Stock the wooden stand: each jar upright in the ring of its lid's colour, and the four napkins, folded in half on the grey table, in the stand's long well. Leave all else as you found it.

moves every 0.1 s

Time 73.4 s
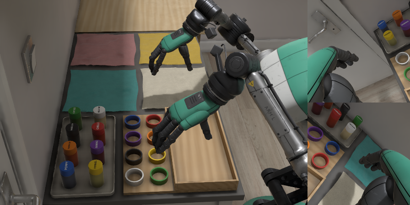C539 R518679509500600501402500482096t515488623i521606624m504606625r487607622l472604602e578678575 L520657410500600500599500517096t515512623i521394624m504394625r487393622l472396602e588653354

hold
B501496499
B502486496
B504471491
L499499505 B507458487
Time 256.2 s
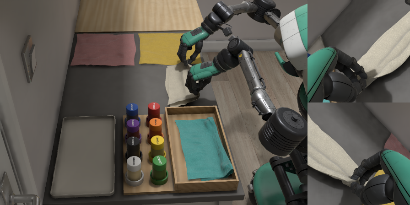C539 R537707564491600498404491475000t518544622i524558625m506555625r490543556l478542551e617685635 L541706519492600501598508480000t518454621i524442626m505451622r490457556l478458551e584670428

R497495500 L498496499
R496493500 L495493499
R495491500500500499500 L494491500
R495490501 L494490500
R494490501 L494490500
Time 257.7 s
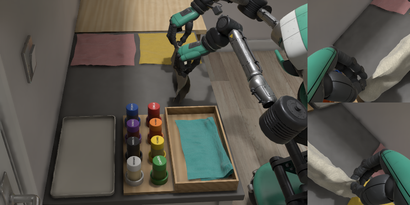C539 R526686564492600498404492475000t518544622i524558625m506555625r490543556l478542551e606678629 L530685517493600501598507480000t518454621i524442626m505451622r490457556l478458551e585664433

R492476496 L492476495e503488506
R492478495500500499500 L491478494
R493479493 L493479494
R495485492 L495486492
R496488489 L496488488
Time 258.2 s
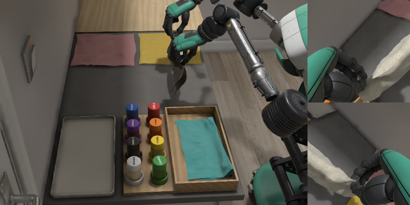C539 R523676560493600498403493475000t518544622i524558625m506555625r490543556l478542551e599672623 L527675513493600501598507480000t518454621i524442626m505451622r490457556l478459551e586660434

R498491482 L498490480
R499492473 L500492472
R500493464 L500493464
R501494458e484486478 L500494459e512503472
R501494455e484484475 L501495455e515505469
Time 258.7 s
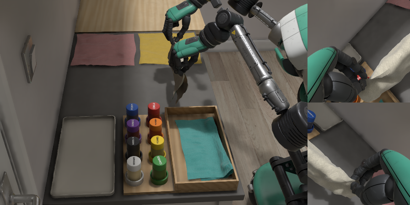C539 R522673543493600498403493475000t518544622i524558625m506555625r490543556l478542551e592667614 L526671496493600501598507480000t518454621i524442626m505451622r490457556l478458551e590661424

R501494453 L502495453e516507469
R502495453 L502495453e516507472
R501498456 L502497456
R500499460 L501499461
R500499464 L500499465
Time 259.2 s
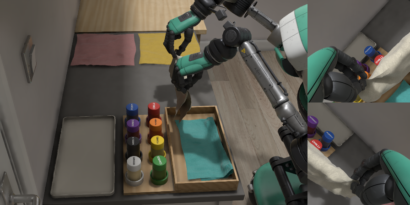C539 R523671520493600498403493475000t518544622i524558625m506555625r490543556l478542551e584661599 L527670473493600501598508480000t518454621i524442626m505451622r490457556l478458551e598666409

R500499468 L499499468
R499500471 L499500470
R499500472 L499501472
R499501473 L499501473
R499501475 L499501474e511502490
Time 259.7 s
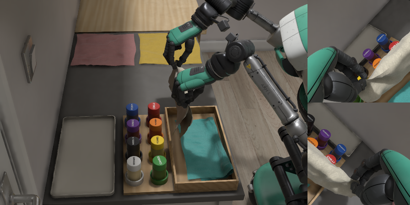C539 R522672506493600498403493475000t518544622i524558625m506555625r490543556l478542551e580658586 L526670458493600501598507480000t518454621i524442626m505451622r490457556l478458551e604670402

R499502476500500501500 L499502476
R499502477 L499502477
R498503479 L499503478
R498503480 L498503480
R498503482 L498503482
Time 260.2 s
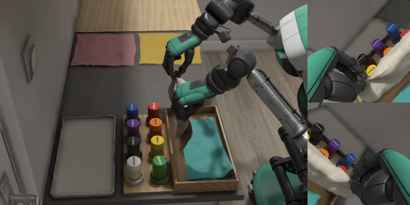C539 R521673494493600498404493475000t518544622i524558625m506555625r490543556l478542551e578657576 L525672446493600501598507480000t518454621i524442626m505451622r490457556l478458551e609672398

R499502483 L499502483
R499502485 L499502484
R499502486 L499503486
R498503487 L499503487
R499503488 L499503488
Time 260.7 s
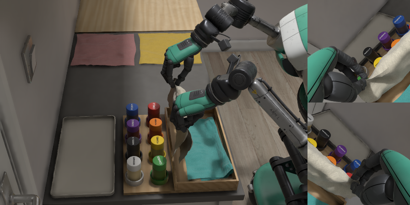C539 R520675485493600498404493475000t518544622i524558625m506555625r490543556l478542551e577657568 L524673438493600501598507480000t518454621i524442626m505451622r490457556l478458551e611675395

R500502491 L499502491
R500501496
R500500499
hold
hold
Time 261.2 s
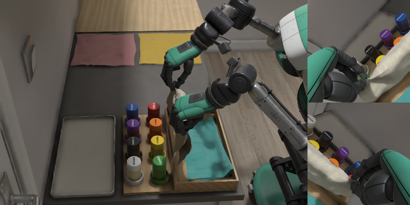C539 R520675483493600498404492475000t518544622i524558625m506555625r490543556l478542551e577657566 L524674436493600501598507480000t518454621i524442626m505451622r490457556l478458551e612675395

hold
hold
L501500500
R501502500 L501502500
R501504500 L501504500
R501506500 L501506500
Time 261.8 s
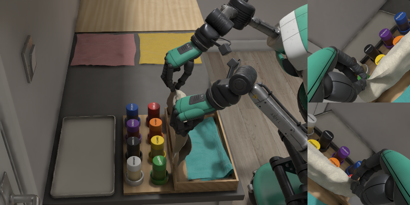C539 R520677483493600498404492475000t518544622i524558625m506555625r490543556l478542551e577657566 L524675436493600501598507480000t518454621i524442626m505451622r490457556l478458551e612676394

R501507501 L502507500
R502508501 L502507500
R502507500 L502507500
R502507500 L503508500
R503508500 L503508500
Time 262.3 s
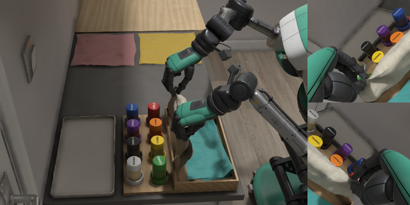C539 R521681483493600498404492475000t518544622i524558625m506555625r490543556l478542551e576659568 L525680436493600501598507480000t518454621i524442626m505451622r490457556l478458551e614678393

R503509501 L503508500500500499500
R504509500 L503509501
R504509500 L504509501500500500500
R504509500 L504509500e509500495
R504509501 L505509500e510501495
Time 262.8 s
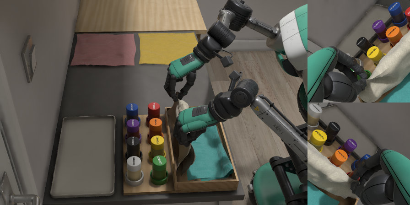C539 R523686483493600498404492475000t518544622i524558625m506555625r490543556l478542551e575660570 L527685436493600501598507481000t518454621i524442626m505451622r490457556l478458551e617679391

R506508501 L506508500500500501500e509505495
R508508501500500501500 L508508501500500501500
R510507500 L510507501
R512506501500500501500e502498508 L512506501501500501500
R513506501500500501500e502497506 L513506501
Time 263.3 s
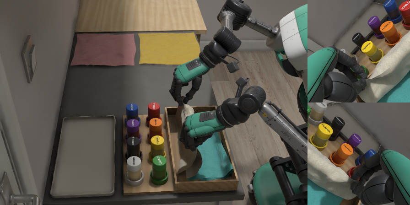C539 R528690484491600498404491475000t518544622i524558625m506555625r490543556l478542551e575661573 L532689436491600502598509481000t518454621i524442626m505451622r490457556l478458551e622682388

R513507501499500501500 L514507501500500501500
R513508501500500501500 L513508501500500501500
R512508501500500501500 L512508501
R512509500 L512508501500501501500
R512510500 L512509501
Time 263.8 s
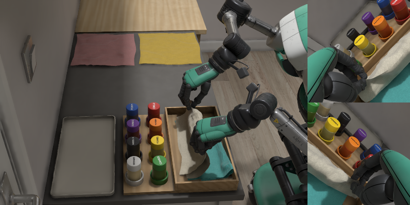C539 R534694484489599497404489475000t518544622i524558625m506555625r490543556l478542551e575661576 L538693437489599502597511480000t518454621i524442626m505451622r490457556l478459551e629684386

R511510501500500501500 L512510500
R510510501 L511510501501500500500
R510510501 L510509501
R510510500 L509510500500500501500
R509510500 L508510501500500501500
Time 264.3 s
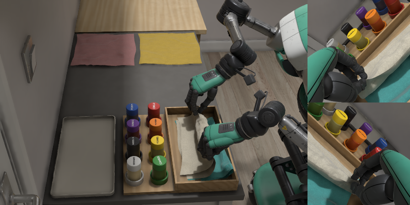C539 R539700484488599497404488475000t518544622i524558625m506555625r490543556l478542551e575662578 L543698437488599502597512480000t518454621i524442626m505451622r490457556l478459551e636686384

R508510500500500501500 L508510501
R507510501 L507510500
R506510501 L506510500
R505509500 L506509500500500501500
R505509500 L506508501
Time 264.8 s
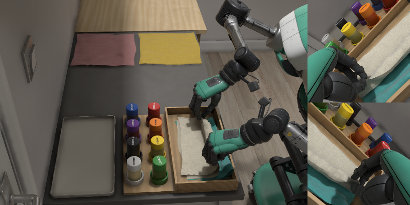C539 R543706484487599497404487475000t518544622i524558625m506555625r490543556l478542551e575664578 L547704437487599503597513480000t518454621i524442626m505451622r490457556l478458551e641688383

R505508500499500501500 L505508500
R504507501 L504508500
R503507501 L503507500
hold
R501501500
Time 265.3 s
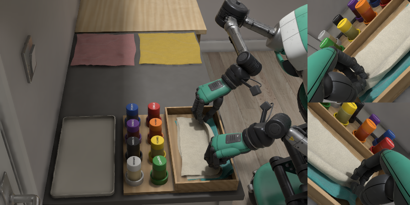C539 R544709485486599496404486475000t518544622i524558625m506555625r490543556l478542551e574665579 L548708437487599503597513480000t518454621i524442626m505451622r490457556l478459551e644689383

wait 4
R499500500t499513494i498489496m499491495r500499502l500499501 Lt499488494i497512495m501503498r500501502l500501501
Rt497498500i499498499m500501499r500498506l500499503 L500500500t498504500i499502498m501493501r500502506l501502505
R499500500t497491502i500501500m500504500l501497506 L499500500t497510503i500500499m501492503l501503506
R499499500501500499500t496484503i500507500m500510501l501498507 Lt497518503i500494499m501485503l501501507
R499499500t498488502i501504500m500505501r500500502 L499499500500500499500t497514503i500496500m500491502r500500502
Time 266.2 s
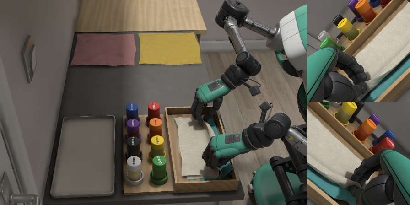C539 R544709484487599496404486475003t516540623i523558625m506558624r490541561l479539555e574665579 L548708437487599503597513480001t517459623i524443625m506444624r490459561l479461556e644689383

R499499500500500499500t499490501i500507500m500507500r500500502 L499499500t499511501i500492501m500491501r500500502
R499498500500500499500t500498500i500501500m500501500r500500502 L498498501500500499500t500502500i500498501m500498500r500500502
R498496500500500498500t500496500i500505500m500505500r500500502 L498497501499500498500t500504500i500495501m500496500r500500502
R498495500t500499500i500502500m500502500r500500502 L498495500499500498500t500501500i500498500m500499500r500500502
R498493500501500498500t500496500i500504500m500504500r500500502 L498493500500500498500t500504500i500496500m500496500
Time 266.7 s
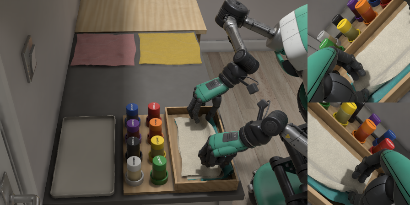C539 R543708484490599497404489475024t515527624i524566625m506567625r490540565l479539559e574665578 L547707437490599502598510480024t515473624i524434626m506434625r490459565l479461559e641688383

R498491500t500498500i500502500m500502500 L498491500t500502500i500498500m500499500
R498489500500500499500t500496500i500503500m500503500 L498489500500500498500t500504500i500497500m500496500r500500501
R498487500500500498500t500498500 L498487500t500502500m500498500
R497485500t500496500i500504500m500504500 L497486500499500499500t500504500i500496500m500496500
R498485499500500499500t500498500i500502500m500502500 L497485500499500499500t500502500i500498500m500498500
